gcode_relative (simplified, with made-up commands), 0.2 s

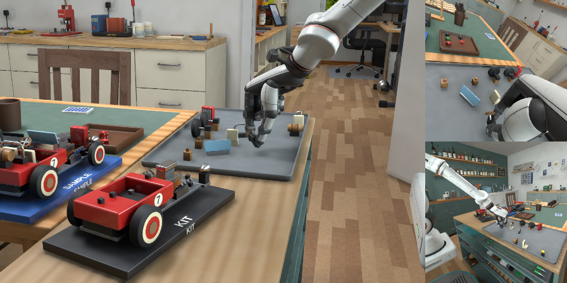R 549 -154 803, 11 12 -99, 77 -64 1, 1, tips 21 51 177, 23 82 178, 9 64 89, -15 61 80, -31 59 72. Base. Camera 304 948 1137, 30 -91 -30, -95 -31 1

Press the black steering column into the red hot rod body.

G91 G1 X-1.0 Y-1.0 Z0.0 A1.7 B-1.8 C-0.1 S0.0
